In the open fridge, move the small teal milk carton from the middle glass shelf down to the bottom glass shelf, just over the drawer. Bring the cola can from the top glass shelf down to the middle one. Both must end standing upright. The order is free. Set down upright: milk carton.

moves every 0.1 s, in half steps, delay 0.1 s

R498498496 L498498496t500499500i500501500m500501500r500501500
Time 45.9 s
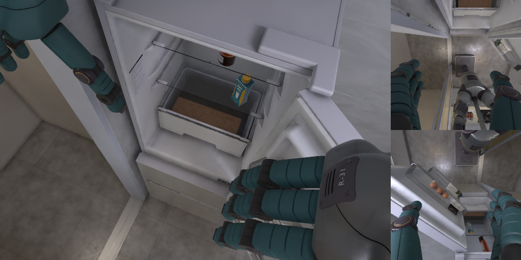C561 R544592256500600500407500537202t500381732i537616735m500616735r463616735e528561161 L440600326500600500593500463202t500620732i537383734m500383734r463383734e399565236

L509502495500500502500t500494500i500506500m500506500r500506500
L525510495500498504500t500488500i500512500m500512500r500512500
L549526491497496508500t500489500i500512500m500512500r500512500
L572542490497496510500t500491500i500511500m500511500r500511500
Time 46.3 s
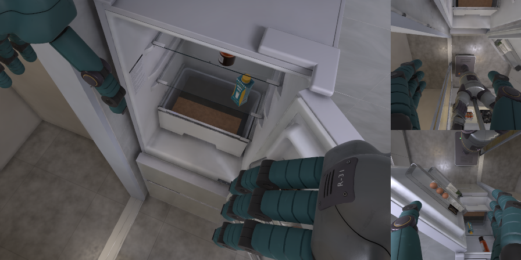C561 R544592256500600500407500537202t500381732i537616735m500616735r463616735e528561161 L443601326498600500593502464189t500611732i537393735m500393735r463393735e401565236

L590556490499496510500t500493500i500511500m500511500r500511500
L594562490501498510500t500494500i500511500m500511500r500511500
L590568490505500507500t500494500i500511500m500511500r500511500
L583572491508500503500t500493500i500511500m500511500r500511500
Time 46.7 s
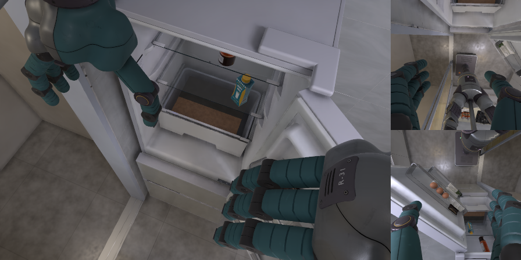C561 R544592256500600500407500537202t500381732i537616735m500616735r463616735e528561161 L461613325490600499594509466167t500602733i537407735m500407735r463407735e410566238

L577574495512502497500t500492499i500511500m500511500r500511500
R494496497 L572576500515504494500t500491499i500511500m500511500r500511500
L570578506517506492500t500491499i500511500m500511500r500511500
R496496500 L569580510519508490500t500490500i500512500m500512500r500512500
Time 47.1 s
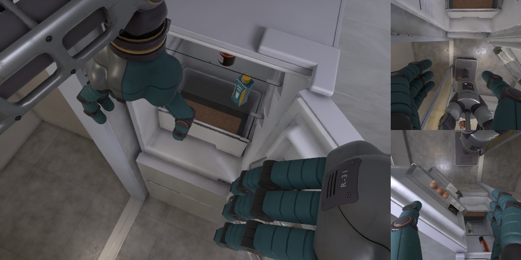C561 R544592256500600500407500537202t500381732i537616735m500616735r463616735e528561161 L477630325489599507593512466143t500592732i537420735m500421735r463421735e415566235

L567582516522510486500t500490500i500512500m500512500r500512500
L564582519524512483500t500489500i500512500m500512500r500512500
L560580525526514481500t500489500i500512500m500512500r500512500
L557578533526516481500t500489500i500510500m500510500r500510500
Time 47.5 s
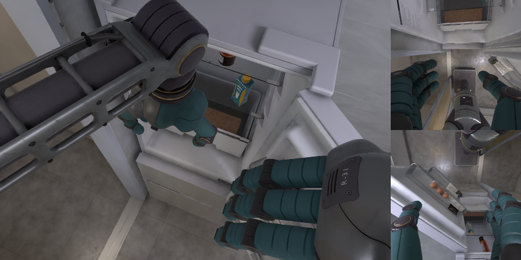C561 R544592256500600500407500537202t500381732i537616735m500616735r463616735e528561161 L492648329497598521591511461117t500581732i537435735m500435735r463435735e415564232

L558576539525518479500t500489500i500505500m500505500r500505500
L559574547525520477500t500490500i500503500m500503500r500503500
L558570553525522475500t500488500
L556564561525522473500t500499500i500501500m500501500r500501500
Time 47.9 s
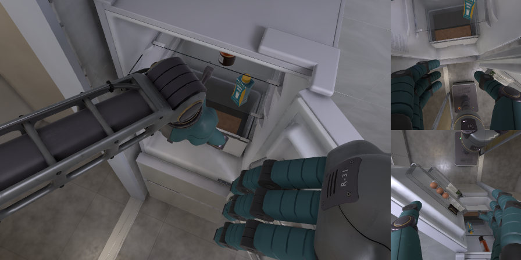C561 R544592256500600500407500537202t500381732i537616735m500616735r463616735e528561161 L505664338512593535587508451098t500569732i537442735m500442735r463442735e414564232

L551556564523522470500t500495499i500505499m500504499r500504499
L549550568523522470500t500497500i500501500m500501500r500501500
L544544571526522469500t500495500
L540538571526520469500t500499500
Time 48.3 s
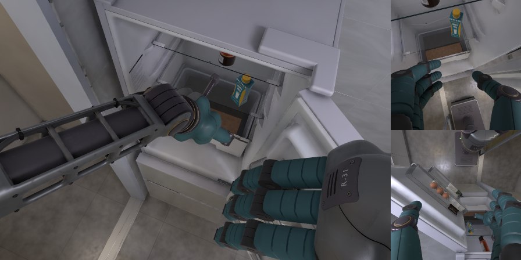C561 R544592256500600500407500537202t500381732i537616735m500616735r463616735e528561161 L518676352533583545579502438091t500563732i537445734m500444734r463444734e414566237

L533534568526518469500t500493500i500503500m500503500r500503500
L527528563528516467500t500497500i500499500m500499500r500499500
L518526558528514467500t500496500i500501500m500501500r500501500
L512524554528512467500t500500501i500498500m500499500r500499500
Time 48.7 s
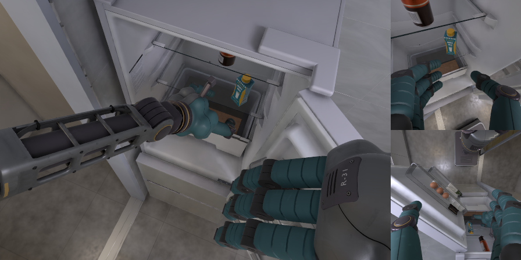C561 R544592256500600500407500537202t500381732i537616735m500616735r463616735e528561161 L527684365554566552571499429086t500559732i537445735m500445735r463445735e411572248

L508522551528510467500t500501500m500499500r500499500
L505520547528510467500t500501500e468562585
L501520544528508467500e477568584
L500522538528508467500e484574585
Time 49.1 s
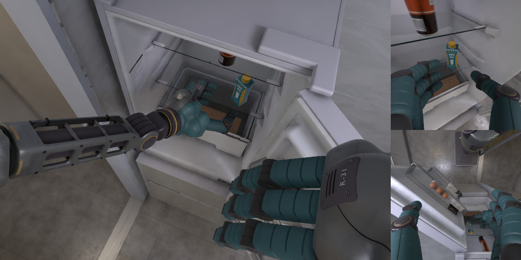C561 R544592256500600500407500537202t500381732i537616735m500616735r463616735e528561161 L530688375569543558565498424087t500559732i537444735m500444735r463444735e405581262

L496522538528506467500
L494522536526506469500
L493520529525504471500
L491516525523504474500
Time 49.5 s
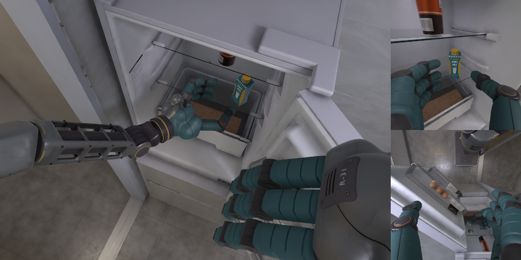C561 R544592256500600500407500537202t500381732i537616735m500616735r463616735e528561160 L531693383578518560561499421087t500559732i537444735m500444735r463444735e404595278

L492510517518502480500
L492502513512500485500
L493500505507500491500
hold
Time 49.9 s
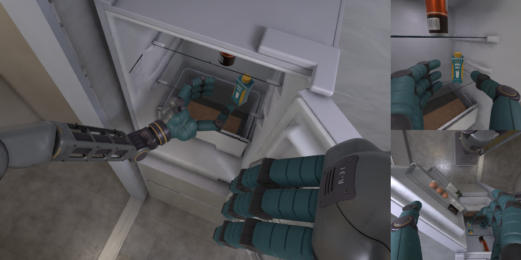C561 R544592256500600500407500537202t500381732i537616735m500616735r463616735e528561160 L531695386580501560560500420087t500559732i537444735m500444735r463444735e404608287

hold
hold
L498496498
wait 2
L498492496
hold
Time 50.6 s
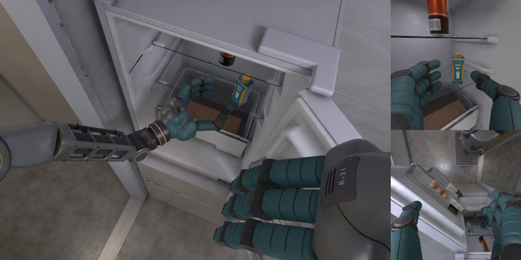C561 R544592256500600500407500537202t500381732i537616735m500616735r463616735e528561161 L530695386580500560560500420087t500559732i537444735m500444735r463444735e404609288

hold
hold
hold
L509500507
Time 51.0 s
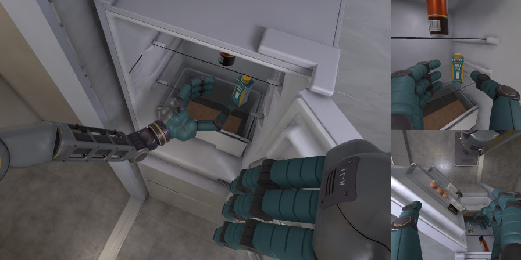C561 R544592256500600500407500537202t500381732i537616735m500616735r463616735e528561161 L530695386580500560560500420087t500559732i537444735m500444735r463444735e404609288

L525506515
L542512521
L549516526
L551516528
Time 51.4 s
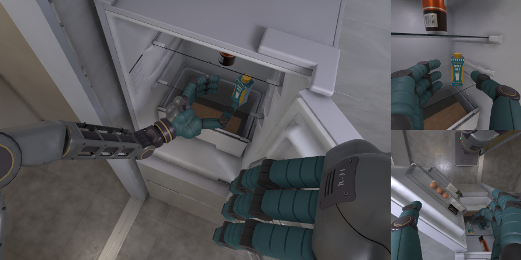C561 R544592256500600500407500537202t500381732i537616735m500616735r463616735e528561160 L535696389581500559559500419087t500559732i537444735m500444735r463444735e407612290

L551514526e549540516
L547510525e547536513
L546508523e543534511
L538502524
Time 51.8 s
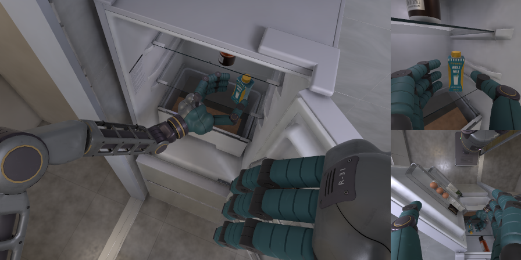C561 R544592256500600500407500537202t500381732i537616735m500616735r463616735e528561160 L546700395581500559559500419087t500559732i537444735m500444735r463444735e415620293

L532500520
L524498519
L517496512
L509494505
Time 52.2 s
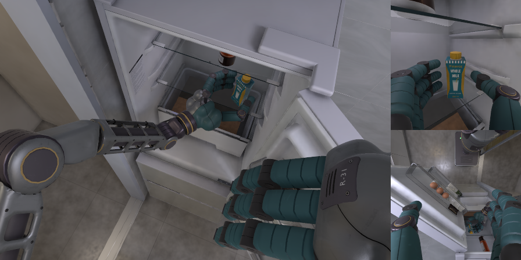C561 R544592256500600500407500537202t500381732i537616735m500616735r463616735e528561160 L554701400581500559559500419087t500559732i537444735m500444735r463444735e420625295

hold
L498496498
hold
hold
hold
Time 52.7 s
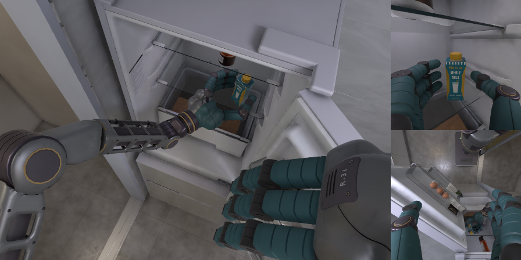C561 R544592256500600500407500537202t500381732i537616735m500616735r463616735e528561160 L555701401580500559559500420087t500559732i537444735m500444735r463444735e421625295

hold
hold
L496496498
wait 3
Lt500497500i500503500m500503500r500503500
Lt500495500i500505500m500505500r500505500
Lt500495500i500505500m500505500r500505500
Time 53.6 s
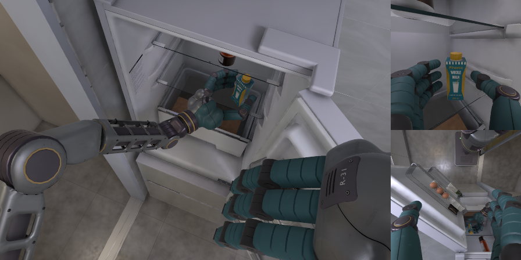C561 R544592256500600500407500537202t500381732i537616735m500616735r463616735e528561160 L555701401580500560560500420085t500558732i537445735m500445735r463445735e421625295

Lt500495500i500505500m500505500r500505500
Lt500495500i500505500m500505500r500505500
Lt500495500i500505500m500505500r500505500
Lt500495500i500505500m500505500r500505500
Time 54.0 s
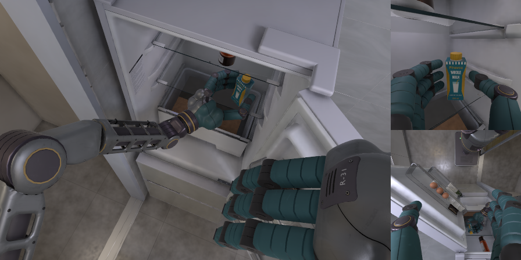C561 R544592256500600500407500537202t500381732i537616735m500616735r463616735e528561160 L555701401580500560560500420073t500553732i537451735m500451735r463451735e421625295

Lt500495500i500505500m500505500r500505500
Lt500494500i500505500m500505500r500505500
Lt500494500i500505500m500505500r500505500
Lt500494500i500505500m500505500r500505500
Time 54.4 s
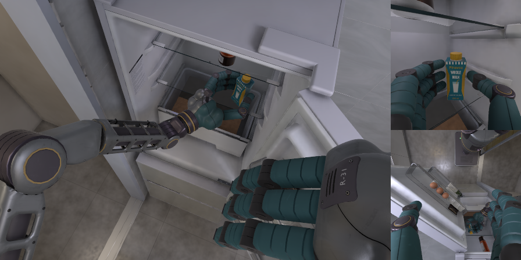C561 R544592256500600500407500537202t500381732i537616735m500616735r463616735e528561160 L555701401580500560560500420062t500547732i537457735m500457735r463457735e421625295

Lt500494500i500505500m500505500r500505500
Lt500494500i500505500m500505500r500505500
Lt500494500i500505500m500505500r500505500
Lt500499500i500501500m500501500r500501500
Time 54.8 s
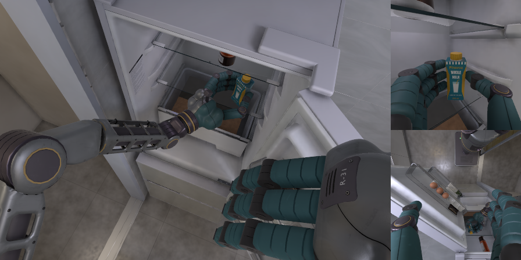C561 R544592256500600500407500537202t500381732i537616735m500616735r463616735e528561160 L554701401580500560560500420051t500541732i537462735m500462735r463462735e421625295

Lt500496498i500502499m500502499r500502499
Lt500492498i500503499m500503499r500503499
Lt500490497i500504499m500504499r500504499
L496494496i500504499m500504499r500504499
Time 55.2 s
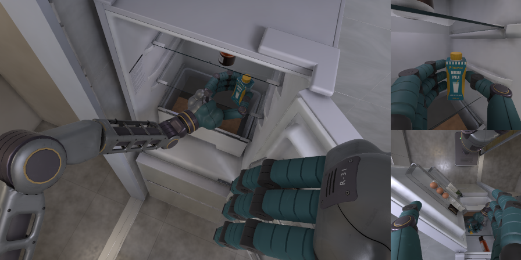C561 R544592256500600500407500537202t500381732i537616735m500616735r463616735e528561160 L555701401580500560560500420049t500540732i537463735m500463735r463463735e421625295

L495480491i500505499m500505499r500506499
L488466481
L475464451
L459478419
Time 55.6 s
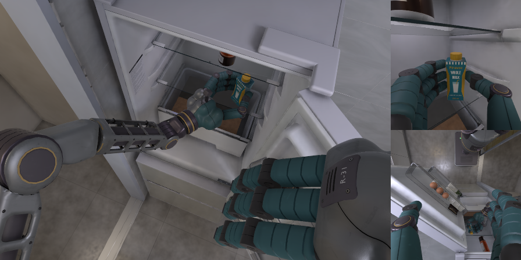C561 R544592257500600500407500537202t500381732i537616735m500616735r463616735e528561160 L553698399580500560560500420048t500539732i537463735m500463735r463463735e420623294

L451496398e474454479
L451508398e480468484
L463542415e492502503
L472576443e503542525
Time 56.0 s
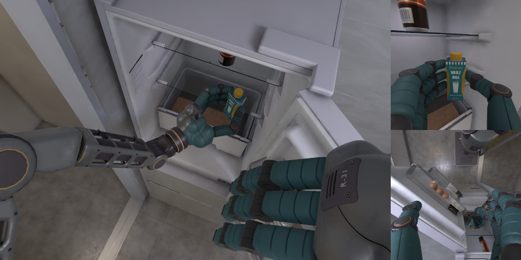C561 R544592256500600500407500537202t500381732i537616735m500616735r463616735e528561160 L543698379580501560560500420048t500539732i537463735m500463735r463463735e414612289

L485604470e516574540
L491614487e523594545
L495616491e527600543
L495610491
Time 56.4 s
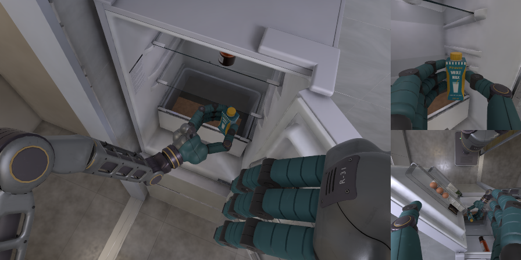C561 R544592257500600500407500537202t500381732i537616735m500616735r463616735e528561161 L541716374580500560560500420048t500539732i537463735m500463735r463463735e416622294

L495596489
L495580493
L494556495
L496536496
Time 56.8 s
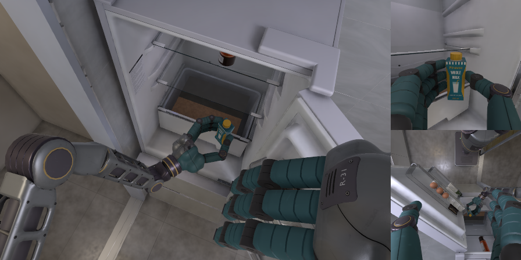C561 R544592256500600500407500537202t500381732i537616735m500616735r463616735e528561160 L540739373580499559559500420048t500539732i537463735m500463735r463463735e420639301

L496514496
hold
L498494498
hold
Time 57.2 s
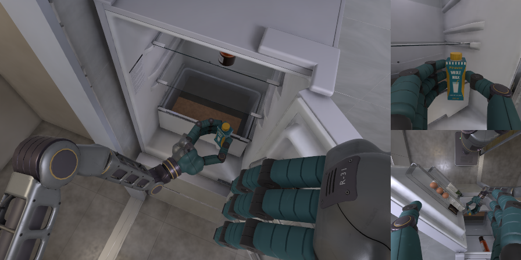C561 R544592256500600500407500537202t500381732i537616735m500616735r463616735e528561160 L540743372580500559559500420048t500539732i537463735m500463735r463463735e421644302

hold
L503494512
L509494527
L517494548e518520502
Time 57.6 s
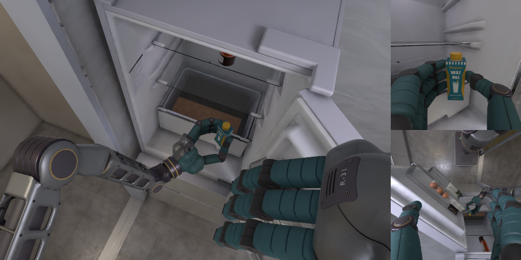C561 R544592256500600500407500537202t500381732i537616735m500616735r463616735e528561160 L541743373580500560560500420048t500539732i537463735m500463735r463463735e421644302

L523498561
L526496571
L526496573
L524496573
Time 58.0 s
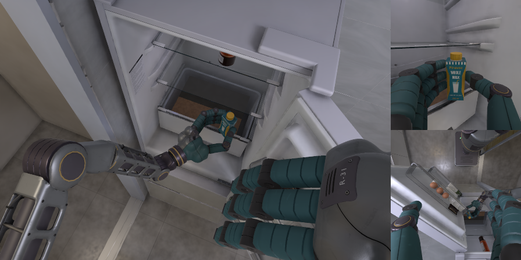C561 R544592256500600500407500537202t500381732i537616735m500616735r463616735e528561160 L546743385581500559559500419048t500539732i537463735m500463735r463463735e424648302

L524496571
L519500561
L515504546e528536499
L507512525e522530498
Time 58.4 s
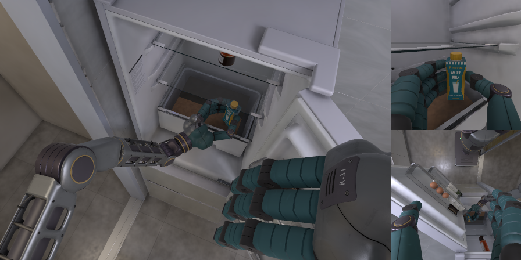C561 R544592256500600500407500537202t500381732i537616735m500616735r463616735e528561160 L552744401581500558558500419048t500539732i537463735m500463735r463463735e427656303

L503512508
hold
hold
L496498498
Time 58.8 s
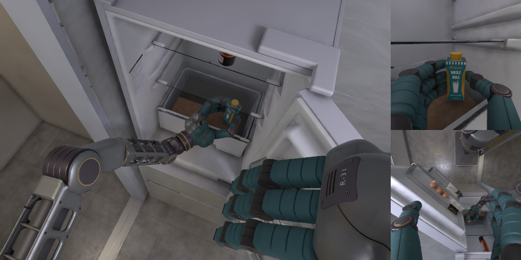C561 R544592256500600500407500537202t500381732i537616735m500616735r463616735e528561160 L553746403581500559559500419048t500539732i537463735m500463735r463463735e429660303

hold
hold
L498500498t500496499i500502499m500503499r500503499
Lt500499500i500499500m500499500r500500501
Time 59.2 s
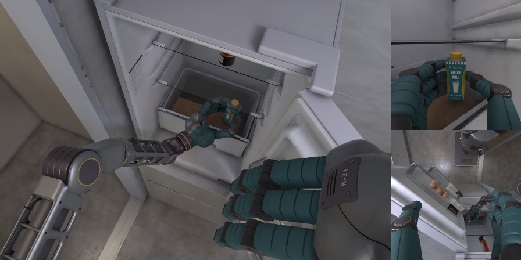C561 R544592256500600500407500537202t500381732i537616735m500616735r463616735e528561160 L553746403581500559559500419048t500539732i537463735m500463735r463463735e429660303

Lt500501500r500499500
Lt500501500i500498500m500498500r500498500
L496498498t500502500i500498500m500498500r500498500
Lt500503500i500497500m500497500r500497500
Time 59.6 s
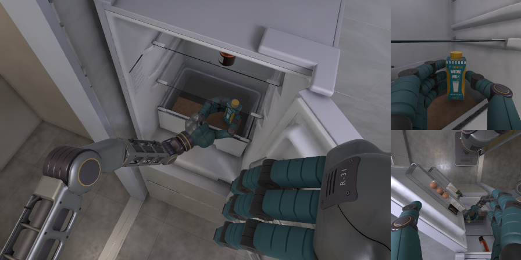C561 R544592256500600500407500537202t500381732i537616735m500616735r463616735e528561160 L553746404580500559559500420051t500541732i537462735m500462735r463462735e429660303

Lt500509500i500492500m500492500r500492500
Lt500513500i500487500m500487500r500487500
Lt500517500i500484500m500484500r500484500
Li500488500m500488500r500488499
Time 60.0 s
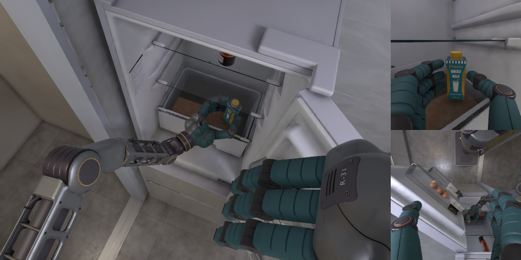C561 R544592256500600500407500537202t500381732i537616735m500616735r463616735e528561160 L553747403580500559559500420072t500551732i537451735m500451735r463451735e429660303

hold
Li500497500
hold
hold
L491496493
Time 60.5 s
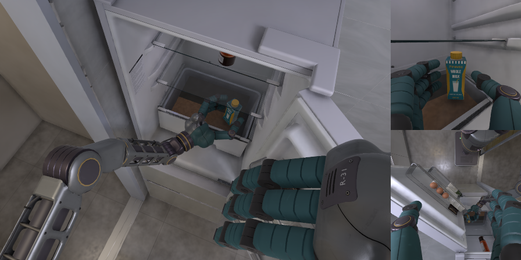C561 R544592256500600500407500537202t500381732i537616735m500616735r463616735e528561160 L553746403580500559559500420090t500561732i537442735m500442735r463442734e429660303

L476496481
L457496467
L441494455
L426496445
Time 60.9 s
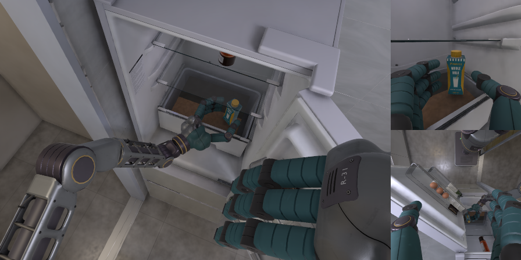C561 R544592256500600500407500537202t500381732i537616735m500616735r463616735e528561160 L547747399580501560560500420090t500561732i537442735m500442735r463442734e426657303

L412496438
L411490434e452464501
L411478436502500498500
L424452443502498496500
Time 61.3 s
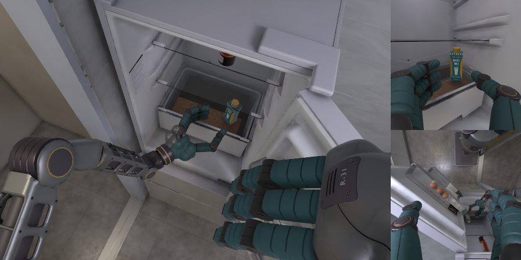C561 R544592256500600500407500537202t500381732i537616735m500616735r463616735e528561160 L530746387580501561561500420090t500561732i537442735m500442735r463442734e416648304

L438424457502494496500
L459400475502492496500
L477388487502490498500e481416470
L488382497502488498500e490416465
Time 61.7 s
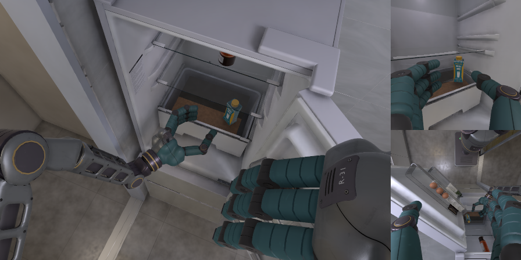C561 R544592256500600500407500537202t500381732i537616735m500616735r463616735e528561161 L519733380576500565565500424091t500561732i537442735m500442735r463442734e407633300

R500498496 L492382499502488498500e492418461
L490382501502488496500e491422459
L490380501502488496500e491424455
L490380499502486496500
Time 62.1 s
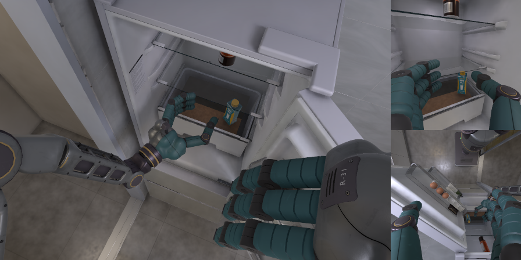C561 R544592256500600500407500537202t500381732i537616735m500616735r463616735e528561161 L516708380569499572572500431091t500561732i537442735m500442735r463442734e405615292

L490380499504486498500
L490382499504486498500
L492382499502486498500
L490382499502486496500
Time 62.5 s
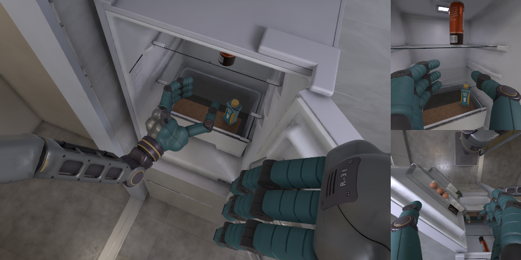C561 R544592256500600500407500537202t500381732i537616735m500616735r463616735e528561161 L514685380562497578578501438091t500561732i537442735m500442735r463442734e402599281

L490382499502486498500
L490384501502486498500e496446443
L493384505502488498500e500450446
L500400516502488498500e504466462
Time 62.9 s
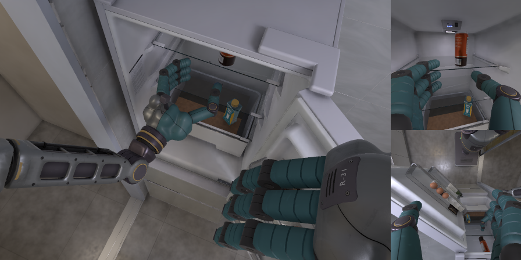C561 R544592256500600500407500537202t500381732i537616735m500616735r463616735e528561161 L512662381554496584584500446091t500561732i537442735m500442735r463442734e399585268

L511422531502490498500e512488485
L518456538e520506504
L518480534
L510492521
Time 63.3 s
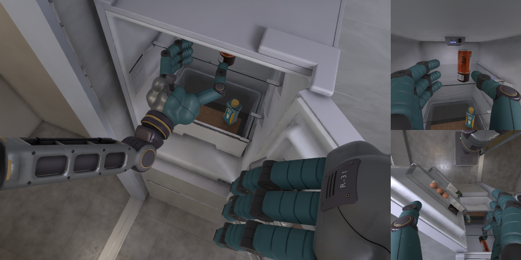C561 R544592256500600500407500537202t500381732i537616735m500616735r463616735e528561161 L514648388550495587587500450091t500561732i537442735m500442735r463442734e400580262

L501496506
hold
hold
hold
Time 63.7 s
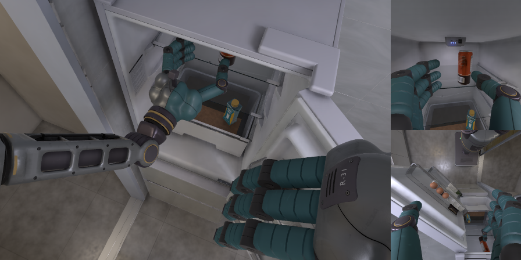C561 R544592256500600500407500537202t500381732i537616735m500616735r463616735e528561161 L515648390550494587587500450091t500561732i537442735m500442735r463442734e401581263

R498498500
hold
hold
L498498498
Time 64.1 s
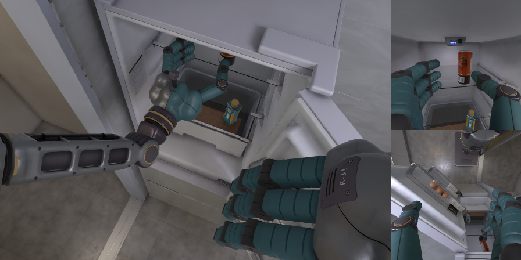C561 R544592256500600500407500537202t500381732i537616735m500616735r463616735e528561161 L515648390550494587587500450091t500561732i537442735m500442735r463442734e402582263

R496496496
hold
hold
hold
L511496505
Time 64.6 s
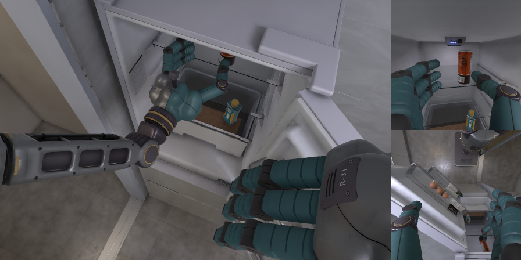C561 R544592256500600500407500537202t500381732i537616735m500616735r463616735e528561161 L515648390550494587587500450091t500561732i537442735m500442735r463442734e402582264

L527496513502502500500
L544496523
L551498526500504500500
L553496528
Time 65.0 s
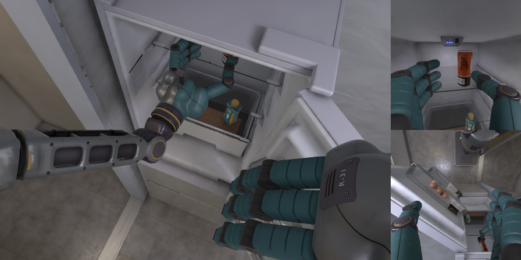C561 R544592256500600500407500537202t500381732i537616735m500616735r463616735e528561161 L522648394550494586586500449091t500561732i537442735m500442735r463442734e405584266

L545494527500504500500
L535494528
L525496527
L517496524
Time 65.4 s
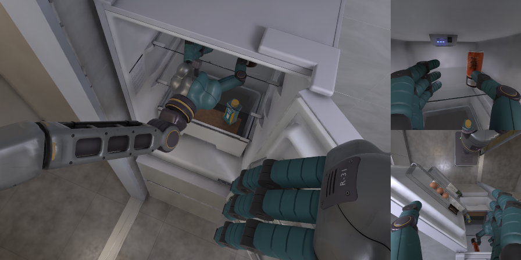C561 R544592256500600500407500537202t500381732i537616735m500616735r463616735e528561161 L531649400552494585585500448091t500561732i537442735m500442735r463442734e411589271

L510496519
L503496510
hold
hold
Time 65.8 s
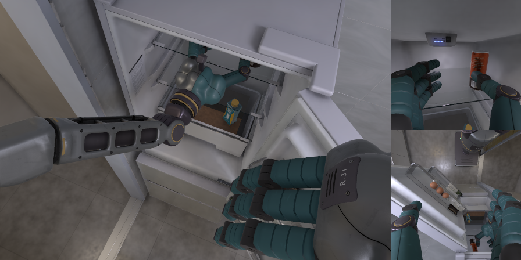C561 R544592256500600500407500537202t500381732i537616735m500616735r463616735e528561160 L534649404552494585585500448091t500561732i537442735m500442735r463442734e413591273

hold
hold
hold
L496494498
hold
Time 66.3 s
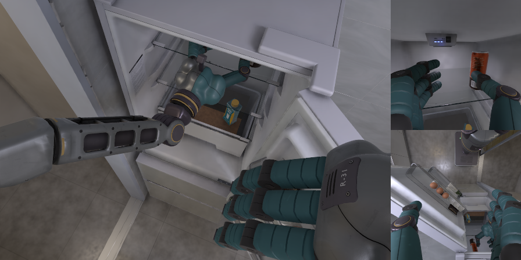C561 R544592256500600500407500537202t500381732i537616735m500616735r463616735e528561160 L534648404552494585585500447091t500561732i537442735m500442735r463442734e413591273

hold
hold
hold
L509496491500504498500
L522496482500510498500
